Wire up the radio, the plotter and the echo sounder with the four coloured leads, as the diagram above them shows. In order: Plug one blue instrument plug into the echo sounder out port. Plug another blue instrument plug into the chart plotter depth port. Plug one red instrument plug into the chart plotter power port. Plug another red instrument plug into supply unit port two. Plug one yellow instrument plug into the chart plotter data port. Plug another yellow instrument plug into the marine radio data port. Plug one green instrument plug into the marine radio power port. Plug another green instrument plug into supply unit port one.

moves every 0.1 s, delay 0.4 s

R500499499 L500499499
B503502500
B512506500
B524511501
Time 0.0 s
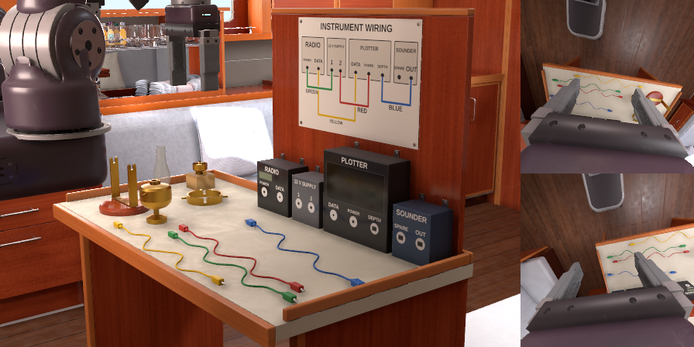C513 R478536562500600500445500583094e452439512 L420525622501600500444500583094e389434570

B535517501
B544522501
L503502506 B551525502
B555527502
B556527502
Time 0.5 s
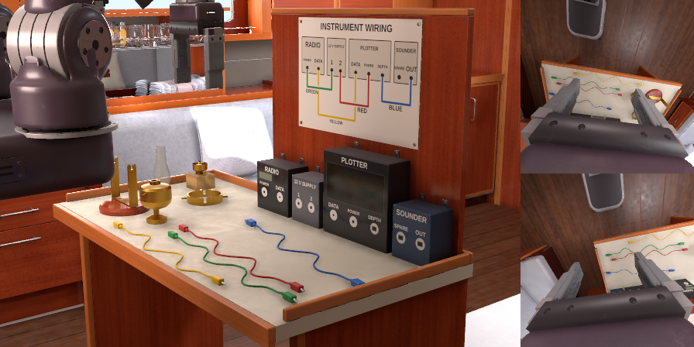C513 R481535567501600501444499583094e455439517 L423524627501600501444500583094e391434575

B554526502
B549524501
B542520501
B532515501
B522511501
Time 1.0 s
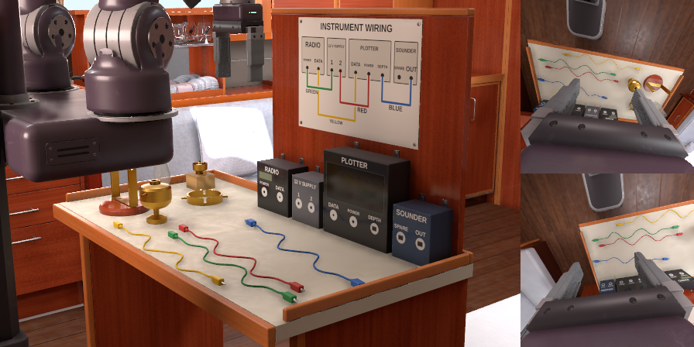C513 R498536598500600500444500583094e470439544 L439525657501600500443501582094e406434601

B510505500
hold
hold
hold
hold
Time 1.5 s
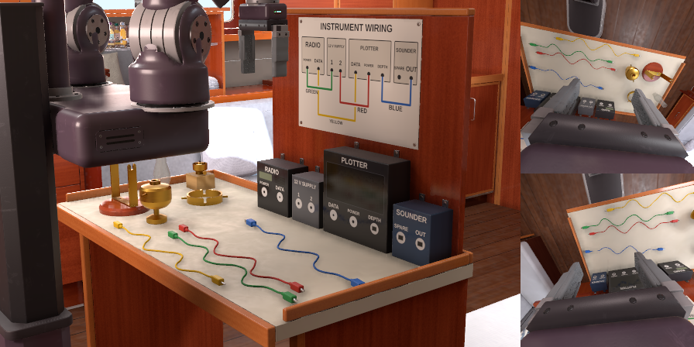C513 R508536616500600500444500583094e481439564 L449525675501600500443501582094e417434621

R502501503
hold
hold
hold
R503502496501504499495 L503503500501497499495
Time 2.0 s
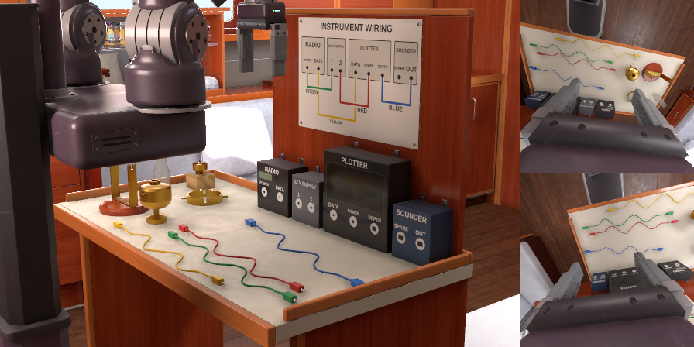C513 R507536615500600501444500583094e481439565 L448525674501600500443500582094e418434622

R508507496501509498481 L509508505501493499481
R516513495501515497500 L517516511502487498500
R523518493502521496486 L524522517503482497486
R526520492502524496500 L528525519504480496500
R527521491502526495485 L528527519505479496485
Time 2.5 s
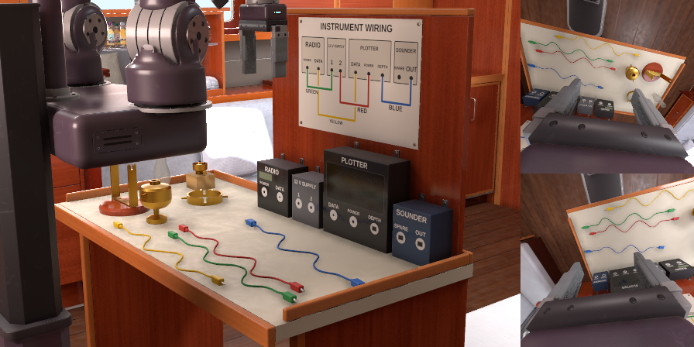C513 R509537614501600501447500585077e482439565 L450526675502600501440500580077e418434623

R527521490501527494500 L528527519506478496500
R526521489501527494488 L528526520506478497488
R526521489500526493500 L527526520506478497500
R527521489499526493497 L527527520506478497497
R527522488499526494500 L527527520506478498500
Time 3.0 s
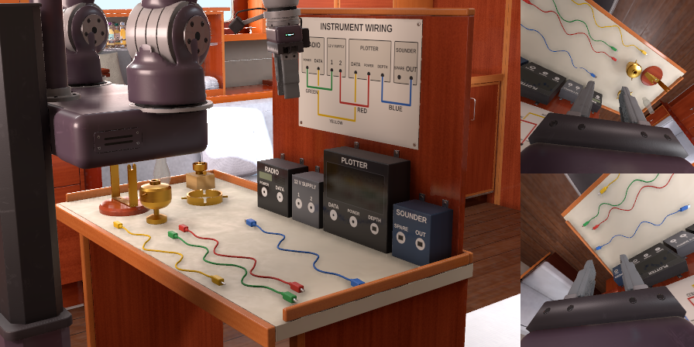C513 R521547611509600501487500599046e487442568 L463540684505600507416500555046e428437636

R527521489499527494500 L527526520506478498500
R526521488498527494500 L527526519507478499500
R525521488497526494500 L526526519507478499500
R525521488497526495500 L526526520507478500500
R525521488497526495500 L526526520507478500500
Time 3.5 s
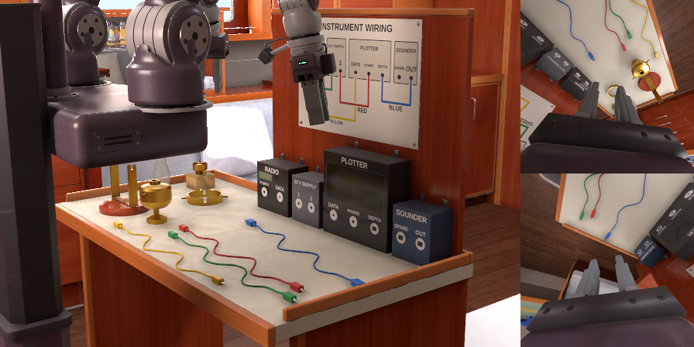C513 R536560605518598493536500593031e496448575 L478555696502598519401499516031e443445649

R524520488496526495500 L525526519506479500500
R522518489496524496500 L522523517506481501500
R516513492497518497500 L516517513505485501500
R510508494498511498500 L510510508503490500500
R504503496499505499500 L504503503
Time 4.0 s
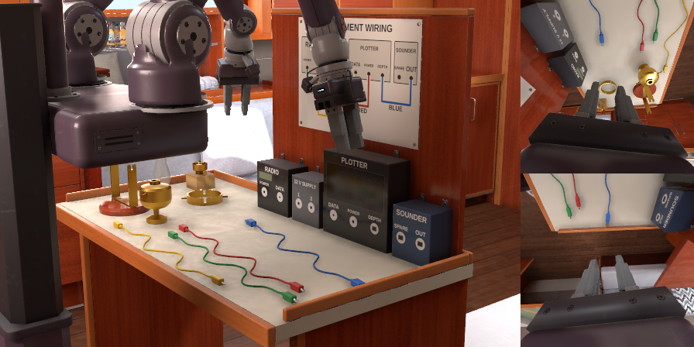C513 R550572599518596478576500564031e508460582 L493570707492596528403499474031e460461658

L501500500
R499499499500500499500
hold
hold
hold
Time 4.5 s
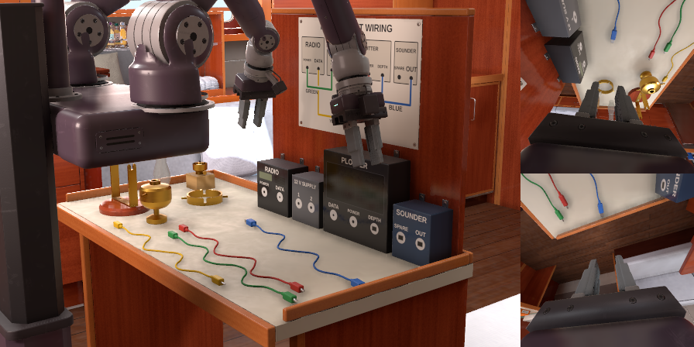C513 R557577596515594470590500544031e515468585 L500577712485594530410500456031e469474662

R499499499 L499499499
R498498498 L498498498
hold
hold
R499499499 L499499499
